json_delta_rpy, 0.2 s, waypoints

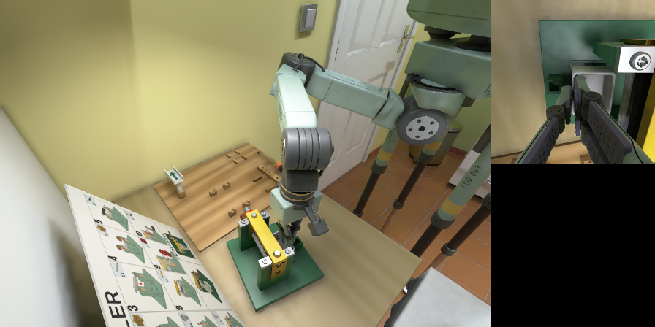R 665 144 69, 0 -1 -100, 99 12 0, 2. Base. Camera 845 415 532, -22 -75 -62, -96 29 -1

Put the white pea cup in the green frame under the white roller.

{"arm": {"position": {"x": 1.0, "y": 0.2, "z": -2.0}, "grip": 0.00}, "base": {"forward": -0.1, "left": 0.0, "turn_left": 0.0}}
